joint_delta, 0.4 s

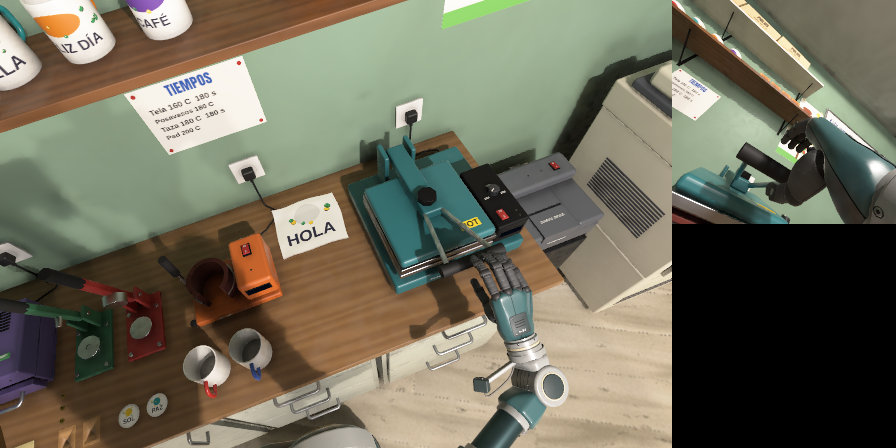R joints -18 8 67 89 135 -68 -101, 299 -516 231, 97 -1 -24, 24 -1 97, 62, tips 15 8 124, 21 85 125, 4 85 125, -12 86 121, -28 88 109. Torso joints 843. Camera 79 -231 951, 52 -7 -85, -33 -94 -12

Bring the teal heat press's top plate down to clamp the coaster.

R441487542535542478528501t500500500i500499500m500500500r500500500l500500500
